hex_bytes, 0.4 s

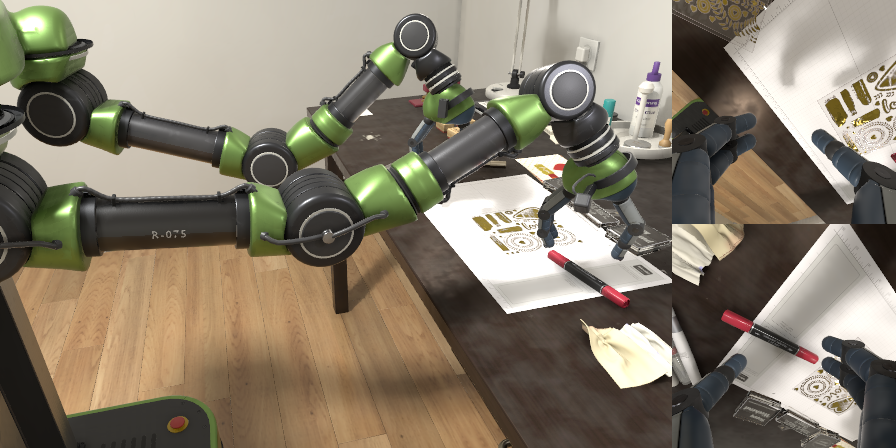R 347 419 685, 5 99 14, -86 -2 51, 75, tips 0 -47 146, 12 46 147, -12 46 147. L 179 396 929, -7 100 -7, 89 3 -45, 55, tips 0 37 145, 12 -35 146, -12 -35 146. Camera 1252, -2 48 88, 100 4 0

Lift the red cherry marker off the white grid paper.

7EB7F98137EB7FE7E265D8008008008008008008008008008118187FE7FA7F37D38E4800800800800800800800800800
